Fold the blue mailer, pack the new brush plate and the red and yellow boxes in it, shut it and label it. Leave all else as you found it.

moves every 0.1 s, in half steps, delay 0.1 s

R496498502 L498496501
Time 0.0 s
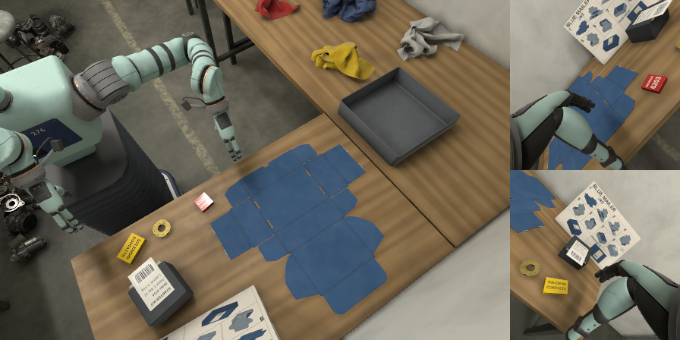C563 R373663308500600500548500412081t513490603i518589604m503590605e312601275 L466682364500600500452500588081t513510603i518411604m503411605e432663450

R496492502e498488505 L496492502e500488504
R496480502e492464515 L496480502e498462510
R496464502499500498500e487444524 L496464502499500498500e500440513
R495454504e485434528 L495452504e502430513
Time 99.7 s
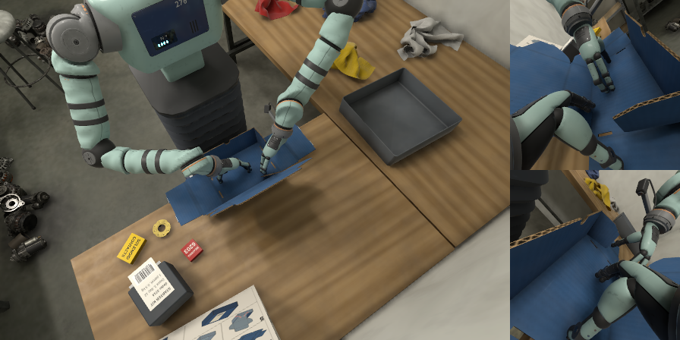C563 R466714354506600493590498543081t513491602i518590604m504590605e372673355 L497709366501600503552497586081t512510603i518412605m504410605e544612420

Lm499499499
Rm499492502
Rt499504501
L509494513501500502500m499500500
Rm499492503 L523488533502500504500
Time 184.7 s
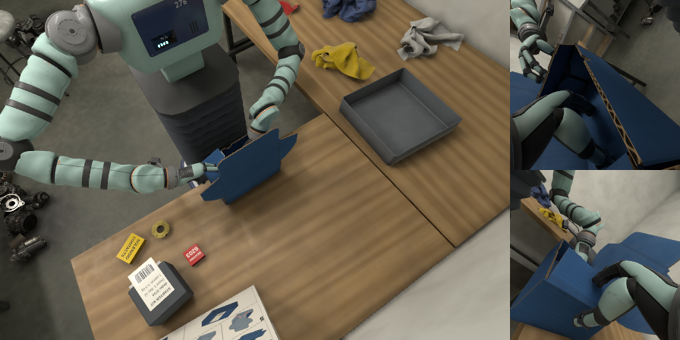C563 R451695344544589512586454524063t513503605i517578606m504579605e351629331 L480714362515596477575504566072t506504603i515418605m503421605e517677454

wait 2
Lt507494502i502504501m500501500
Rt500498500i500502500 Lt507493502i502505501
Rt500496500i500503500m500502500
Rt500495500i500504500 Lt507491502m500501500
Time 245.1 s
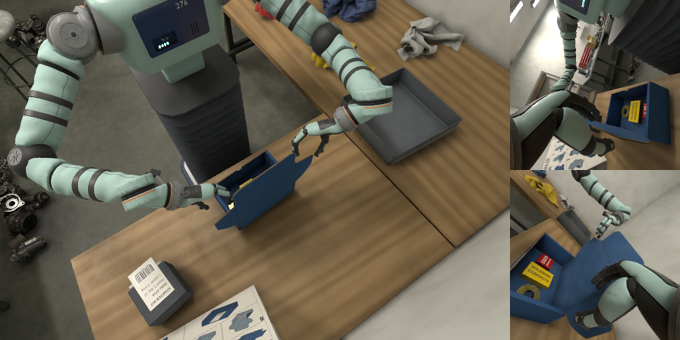C563 R462670313530595496591473530051t513508604i518572605m503571605e360637330 L521664346475590465596526498042t513488605i518433605m503433605e539643427

R499480489493468495500i500498500m500499500
R498482487493468495500i500499500m500499500
R498484487495466494500i500499500
R499484489495466494500
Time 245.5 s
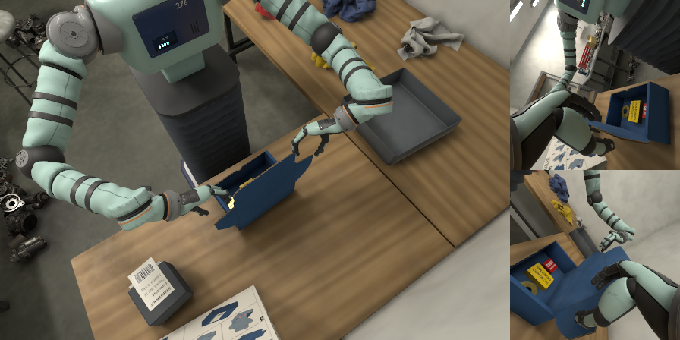C563 R462667310535594500579470554049t513509604i518570605m503570605e365638329 L521664346475590465596526498042t513488605i518433605m503433605e539643427

R499484489494466492500t500505500i500497500m500499500
R499484489492466493500t500502500i500498500m500498500
R501488488493468495500t500504500i500497500
R501490488493468495500t499500500i500499500m500499500
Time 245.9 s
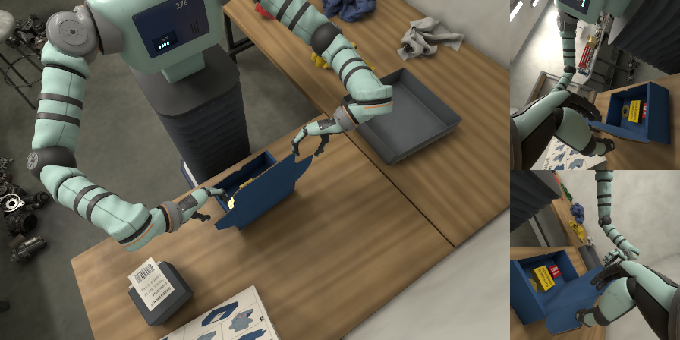C563 R462664307540591505560470574044t513512604i518568605m503568605e374636327 L521664346475590465596526498042t513488605i518433605m503433605e539643427

R502492490493468495500t500499500m500499500
R505494491493466495500t499500500
R505496491493466495500t500499500
R503498492493470495500t500500501e560488500
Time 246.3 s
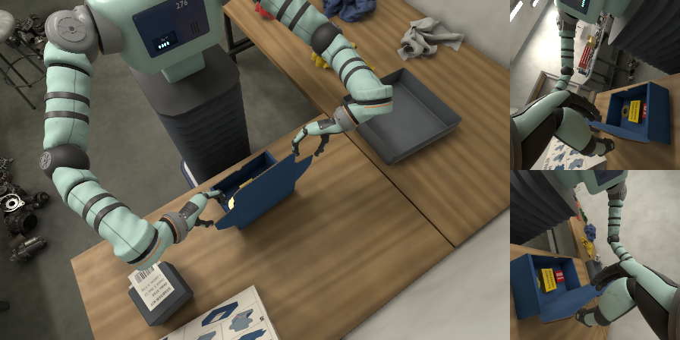C563 R463663305543590511537471588043t512512604i518567605m503568605e385633326 L521664346475590465596526498042t513488605i518433605m503433605e539643428

R503498496496482497500t501500500
hold
hold
hold
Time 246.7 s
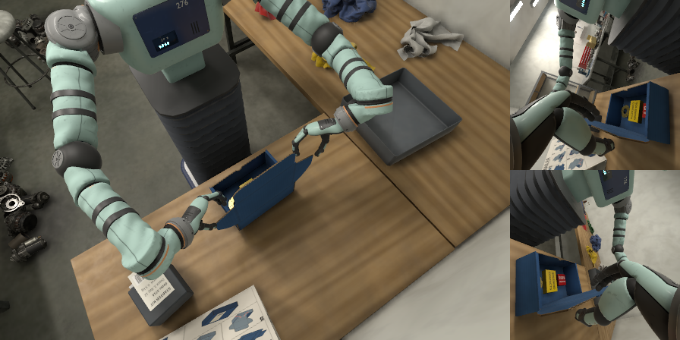C563 R464663304543589514529472591043t513512604i518567605m503567605e389632326 L521664346475590465596526498042t513488605i518433605m503433605e539643428

hold
R498516501497494499500t499500500e519510506 L498514501496504500500
R500532500496488497500e535518512 L497530499494508501500t500499500
R503536501496488497500t500505500i500497500m500498500e539516512 L496534497496508500500i500501500m500501500
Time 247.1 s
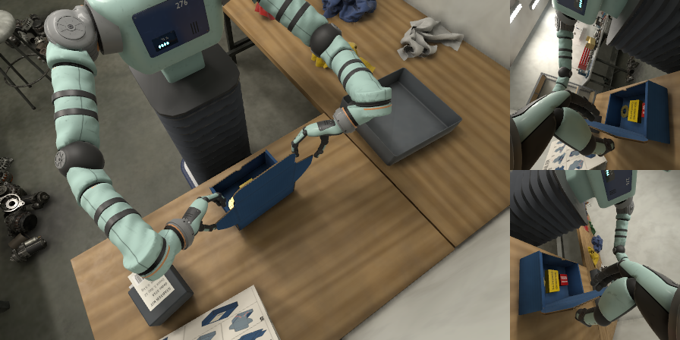C563 R463667304543589514525473593043t513512604i518567605m503567605e393635328 L521668346473589463596527495042t513488605i518433605m503433605e538645427

R503530501496492497500t500502500i500498500e534512510 L497530499497506499500t500497500i500503500m500503500
R501520502t500503500i500498500e524508508 L498518501t500496500m500501500
R499510503500500500500t500509498i500494499m500496499 L496508502t500490498i500506499m500503499
R497506504501502502500t500503500i500496500m500496500 L497504504500496500500t500497500i500503500m500503500
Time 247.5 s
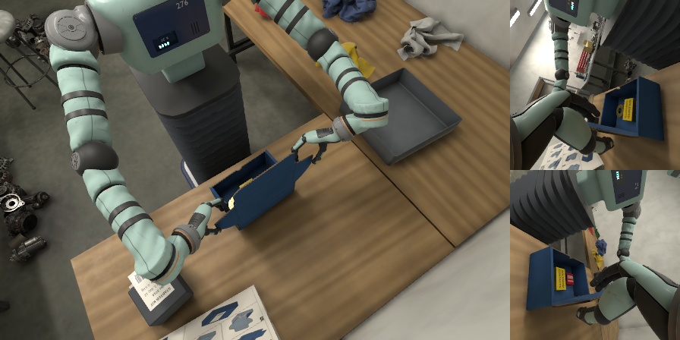C563 R464673303543589515521473594036t513516604i517564605m503565605e397637329 L521673345472589463596526492035t513483604i518437605m503435605e536647426

R497502504501504502500t500505500i500497500m500498500 L497504504500494500500t500495500i500504500m500503500
R496500506500510500500t500499501i500500501m500499501 L497500504500492500500t500501500i500501500m500501500
R495498507500514500500t500503500i500496500m500495500 L495498504500488500500t500497500i500505500m500505500
R494496510499518498500t500503500i500495500 L491496509500480500500t500497500
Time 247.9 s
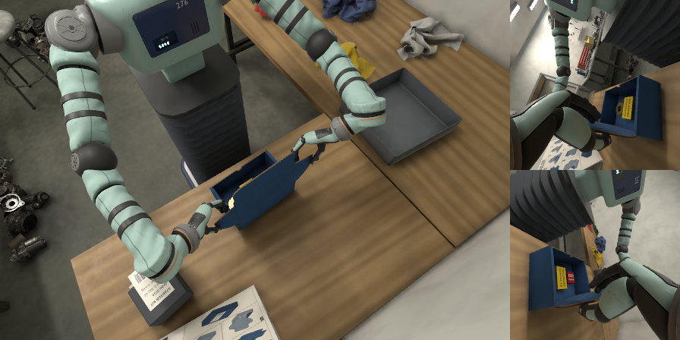C563 R464674304544589513528473592029t513519604i517560605m503561605e393640330 L520674346475589462596527499028t513480604i518441605m504439605e536649429

R494496514497524499500t500504500i500495500m500495500 L488496512497474499500i500504500m500505500
R492498520497530499500t500499500i500495500m500495500 L486498513496472497500t500501500i500505500m500505500
R493500521496532497500i500495500m500501500 L482502513498470496500t500502500m500499500
R494502523494530496500i500495500m500501500 L479502512497470495500i500505500
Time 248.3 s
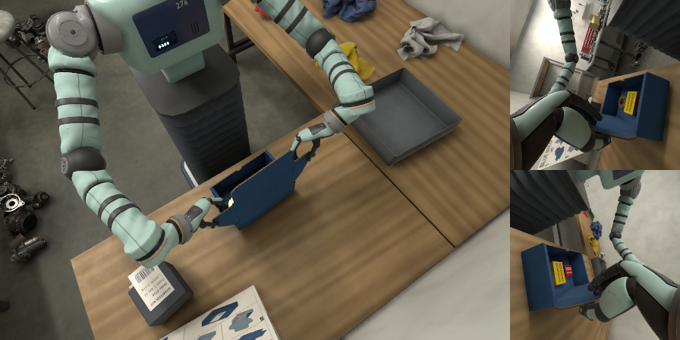C563 R463674307546589500547475585024t511519604i517554605m504557606e380648332 L518674348486589456595525519024t512481604i518446605m504443605e537655439

R496504524492530497500i500495500 L478502511495470494500i500505500m500498500e486534536
R499502525490530498500i500495500 L478502509496470491500i500505500e484532530
R501502529488528499500i500495500 L474502506497472488500i500505500
R506500530487528502500t502502500i500494500 L469500504497472488500i500505500
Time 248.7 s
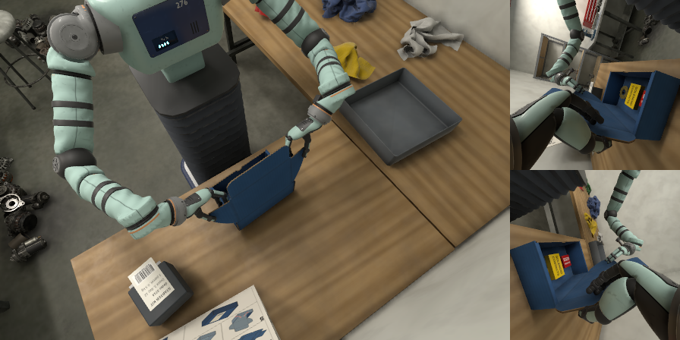C563 R462675311545588483565482574025t511516604i517548606m504558605e370655338 L514675349503588452590519540025t511484605i518452605m504441605e534662446

R508500530486528503500i500494500 L468500502497470486500i500505500
R509500531485528501500t501507499i500497498m500498499 L467502501498472483500t501495499i500503499m500501499
R511500532483526502500t501515497i500493496m500495498 L468500498498474483500t502487498i499506497m500504499
R517498525482524504500t502522494i499490494m500493497 L471498492499476480500t503479495i499510495m500506498
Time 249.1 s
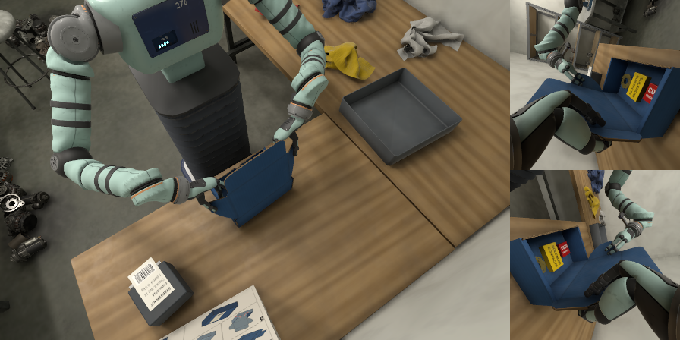C563 R464675317537585464580491560016t512521604i517541604m504556604e365658341 L508675349523585453581510558017t512480604i517458604m504443604e530666447

R521496521481522507500t503520494m500494498 L475496485501478479500t503479494i499509495m500506498
R520496519484520508500t503516495i499493497m500495499 L475498485502480481500t502482494i500507497m500505499
R519498520486516507500t503516495 L474498488504484485500t502483495i500506498m500504500
R512500514491510504500t502516495i500493497m500497500 L483498493502490490500i499508497m500503500
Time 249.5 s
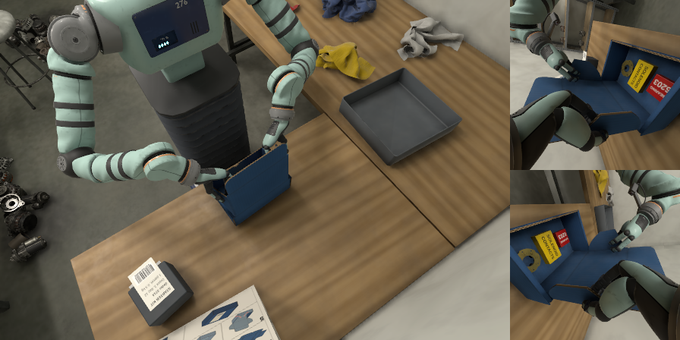C563 R468675320526581448588502548004t513527603i515537602m504549602e369660342 L504675347541581459572498570005t513473603i519463603m504450603e526668441

R505498506t502517494i501491496m500497500 Lt501483494i498509496m500503499
Rt501517494i500489496m500497500 L496500500502500499500t501482493
Ri497491496 Lm500501500
Rt501518494i498490496
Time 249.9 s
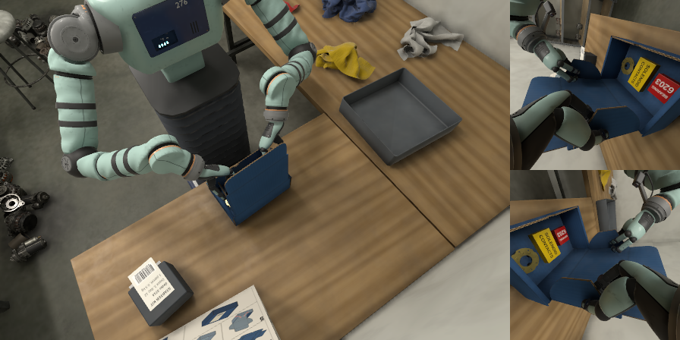C563 R468675321525581447589503546002t513527603i517537604m504546603e370661342 L503675346544581460570497571003t513473603i516463603m504452602e525668440

Ri499490495 Lt502483494i500510495
R499502503498498501500 L496500502499502498500
R493506512491498495500 L490504512492502493500t501483494
R486510520484500490500 L484510521485502487500
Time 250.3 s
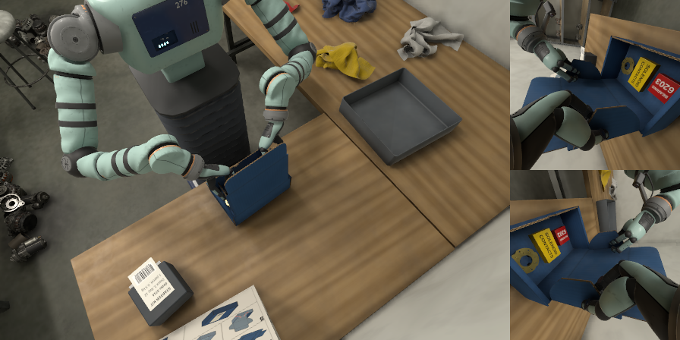C563 R468675322527579444589502546002t513526604i517536603m504546602e369662344 L502676347545579458570498571003t513473603i517463603m504452603e524669442

R481516525480500486500 L479514526480500483500
R480520528476498483500 L477518527478500482500
R482522527473500482500 L477522527475502481500
R483524524473500482500 L481524525474502479500
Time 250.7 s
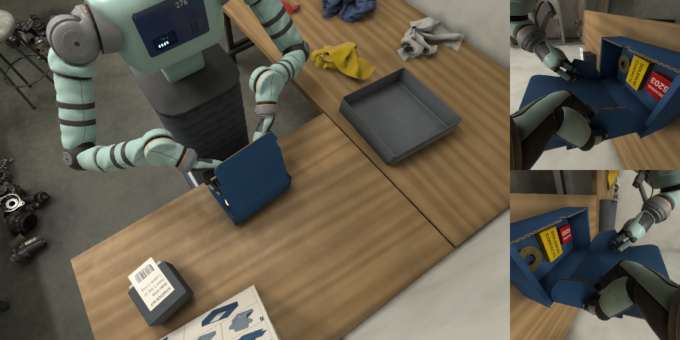C563 R464679327536564432589499546002t512527604i517537604m504546602e360671355 L499679352554563445570501571003t513474603i517463603m504452603e519676454

R483528524473500482500 L483528524475500481500
R484530521474500484500 L482530522475500481500
R486532520474500484500 L484532521477500480500
R486534518473500482500 L486534518477500480500
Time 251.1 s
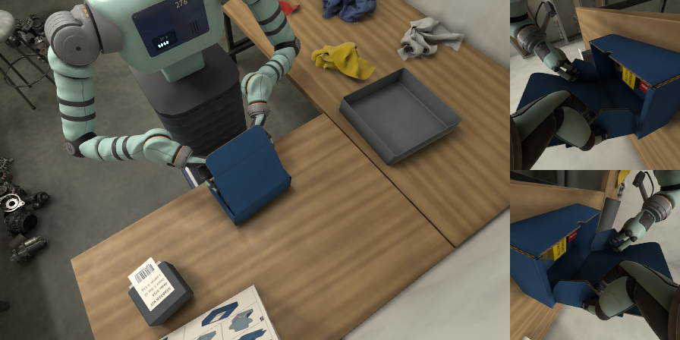C563 R461684331543543421589495546002t512527604i517537604m504546602e352677370 L496684357562543435570505571003t512473603i517463603m504452603e512680467

R487532515477500485500 L488532517478502482500
R490528512480500487500 L491528513481502485500
R496518506488500493500 L495520507490500489500t503481494i498512494m500503500
R499508503
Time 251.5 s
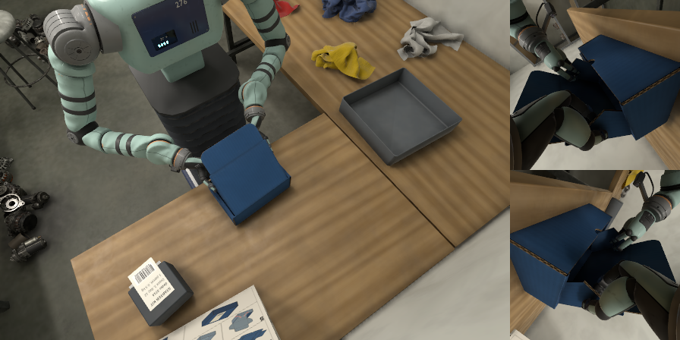C563 R459689333547527416588493547002t513527604i517537604m504546602e349680381 L494689359566527430571507570002t512473603i517463604m504453603e505683475

hold
hold
hold
Lt502485495i498509495
Rt500517494i499489494 Lt501495499i499503499
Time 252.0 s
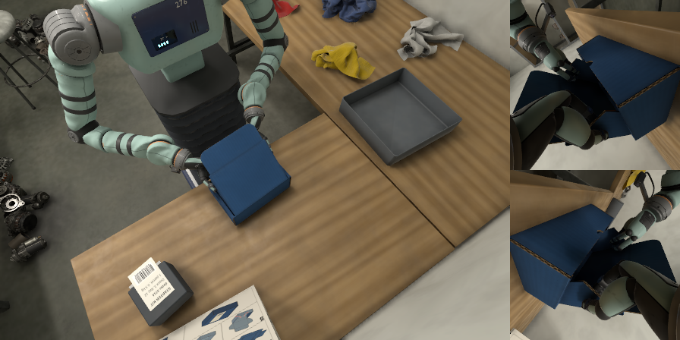C563 R458689333547527416588493547002t513527604i517537604m504546602e349680381 L494689359566526430571507570001t512473604i518464603m504455603e504683475

Lt500501500i500499500m500499500
Lt500501500m500498500
Lt501501499i500498501m500497500
Lt501501499i500497501m500497500
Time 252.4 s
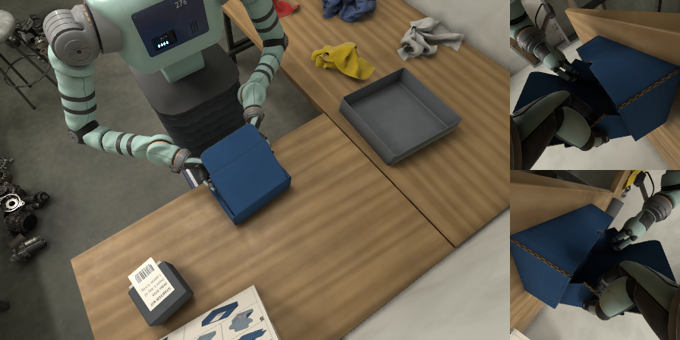C563 R458689333547526416588493547002t511527604i517537603m504546602e349680381 L494689359566527430571507570007t511477604i518462604m504453603e504683475

Lt502503499i500493501m500494501
Lt502504500i500486501m500492502
Li501483501
Li500488500
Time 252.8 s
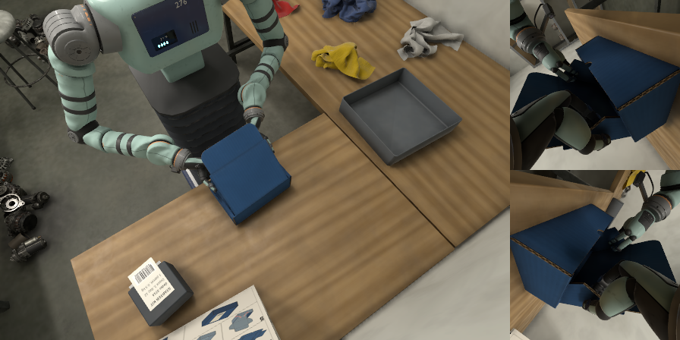C563 R459689333547527416588493547002t511528604i517537604m504546602e349680381 L494690359566527430571507570020t513481604i518451606m504446604e504683475

Lt500499501i500493500m500498501
Rt502519494i498486493m500497500 Lt500497501i500497500
L497496504i500497500m500498500
L487492515m500499500
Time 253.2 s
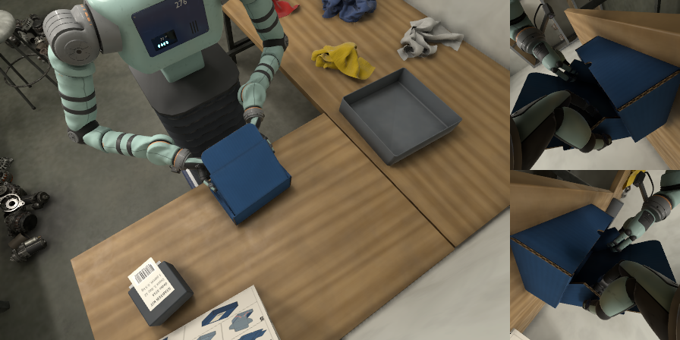C563 R459689333547527416588493547000t511528604i518537604m504544603e349680381 L494689359566527430571507570024t513480605i518444605m504444605e504683475

L477488527t500499499i500498500m500498500
L473484536499500503500t500498499m500499500
L478482542500498504500t500499499i500498500m500498500
L499484552503492512500
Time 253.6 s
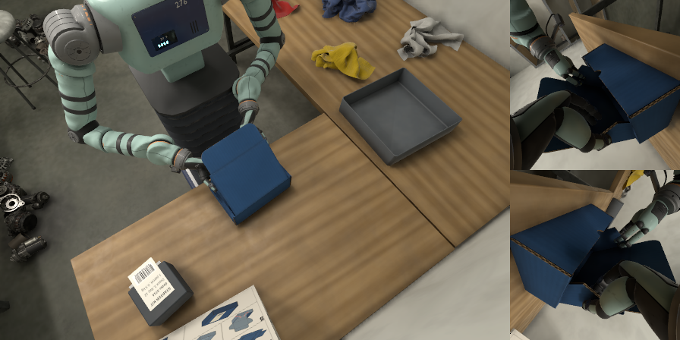C563 R459689333547527416588493547000t511528604i518537604m504543602e349680381 L489687367566528430571508570025t513480604i518442605m504442605e500683482

L521486557507488519500t500502500i500497500m500497500
Rt503519493 L535488543507486523500t500504500i500497500m500496500
L542492526507484523500t500503500m500497500
L543494510508482525500t500505500i500495500m500496500
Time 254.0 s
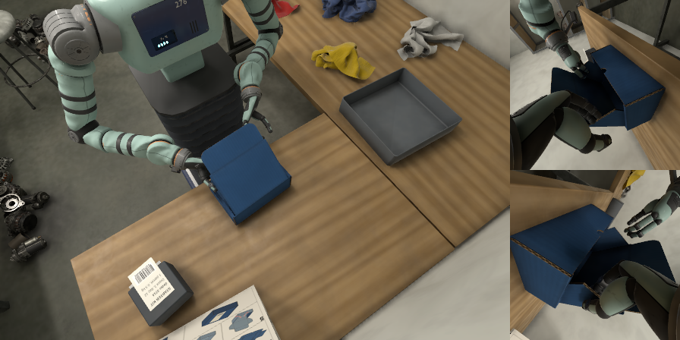C563 R459689333547527416588493547000t511528604i518537604m504543602e349680381 L496685377567543439561515578031t513482604i518439606m504438605e500681490

L541492498510480529500t500503500i500498500m500498500
L534490488510480530500t500506500i500495500m500495500
L526490481508480530500t500502500i500498500m500498500
L522488476508480530500t500505500i500495500m500495500
